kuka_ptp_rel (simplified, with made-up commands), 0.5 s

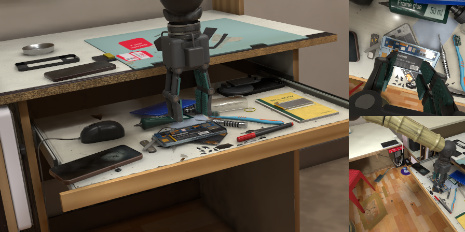R joints 113 29 -56 67 49 -62 -33, 602 -914 687, 0 1 -100, -71 -70 -1, 50. Torso joints 427. Camera 227 70 1035, 36 -87 -33, -93 -36 -8

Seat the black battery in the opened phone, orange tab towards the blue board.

PTP_REL {A1 2.48, A2 -1.15, A3 -1.60, A4 1.86, A5 -0.55, A6 -0.75, A7 -0.53}
GRIP(112.0)
